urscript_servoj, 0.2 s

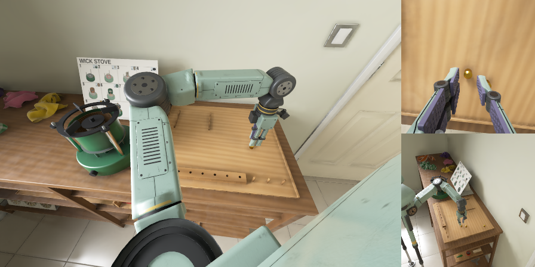R joints 6 109 87 104 71 89 5, 467 -418 70, 0 0 -100, 90 -43 0, 28. Torso joints 606. Base. Head -28 46. Camera 227 -38 507, 61 -33 -72, -47 -88 0
servoj([0.1024, 1.9053, 1.5147, 1.8172, 1.2339, 1.5467, 0.0960])
rq_move(196)
set_torso([0.606])
set_base([0.000, 0.000, 0.0000])
set_head([-0.4881, 0.8035])

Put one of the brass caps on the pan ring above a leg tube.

servoj([0.1066, 1.8924, 1.5302, 1.8212, 1.2495, 1.5305, 0.0972])
set_base([0.000, 0.000, -0.0001])
